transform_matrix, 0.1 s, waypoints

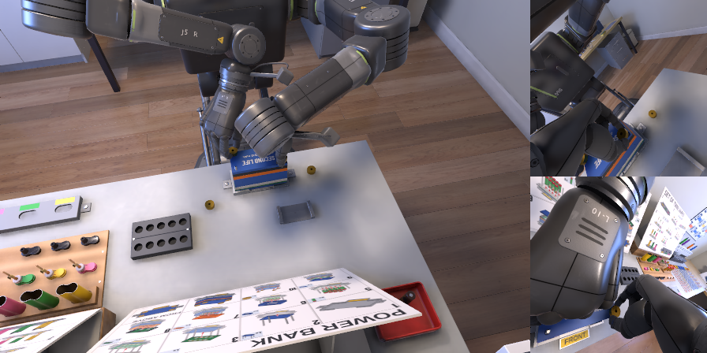R 415 -53 104, 0 0 -100, 76 -65 0, 8, tips 14 30 125, 16 61 125, 7 45 63, -10 43 56, -22 42 51. L 456 51 104, -1 0 -100, 94 -34 0, 8, tips 16 -31 124, 16 -62 126, 7 -45 62, -10 -43 56, -22 -42 51. Base. Camera 899 -52 669, -57 8 -82, 19 98 -3
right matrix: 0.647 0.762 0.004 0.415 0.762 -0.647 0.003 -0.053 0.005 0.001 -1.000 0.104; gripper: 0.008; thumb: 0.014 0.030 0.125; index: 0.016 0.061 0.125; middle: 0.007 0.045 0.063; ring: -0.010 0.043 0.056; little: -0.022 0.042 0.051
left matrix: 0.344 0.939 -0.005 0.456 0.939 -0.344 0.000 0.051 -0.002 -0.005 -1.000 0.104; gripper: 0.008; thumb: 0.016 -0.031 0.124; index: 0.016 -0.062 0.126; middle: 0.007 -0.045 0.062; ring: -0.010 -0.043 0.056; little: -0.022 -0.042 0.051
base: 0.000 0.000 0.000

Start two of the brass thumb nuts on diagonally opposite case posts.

right matrix: 0.613 0.790 0.003 0.415 0.790 -0.613 0.004 -0.052 0.005 0.000 -1.000 0.110; gripper: 0.009; thumb: 0.014 0.029 0.125; index: 0.015 0.062 0.125; ring: -0.011 0.042 0.056
left matrix: 0.307 0.952 -0.003 0.456 0.952 -0.307 -0.003 0.051 -0.003 -0.002 -1.000 0.110; gripper: 0.009; index: 0.015 -0.063 0.125; middle: 0.007 -0.044 0.063; ring: -0.011 -0.042 0.056; little: -0.021 -0.041 0.051
